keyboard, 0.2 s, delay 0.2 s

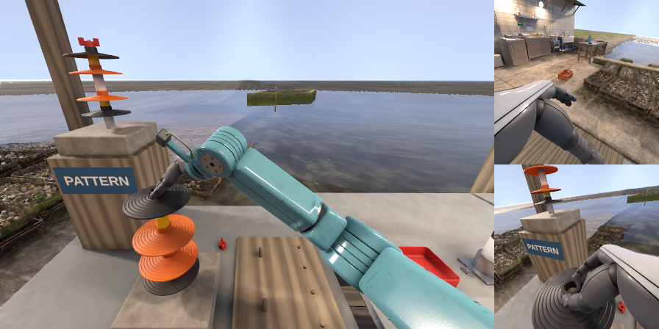R -206 236 418, -73 67 -8, -11 0 99, 17, tips 15 23 124, 15 67 126, 7 44 67. L -485 187 66, -54 70 46, 65 0 76, 96, tips 15 12 123, 21 -106 124, 4 -106 125. Base. Head -16 23. Camera 604, 0 39 92, 100 0 0

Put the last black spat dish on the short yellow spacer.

R> f17 w1 x15
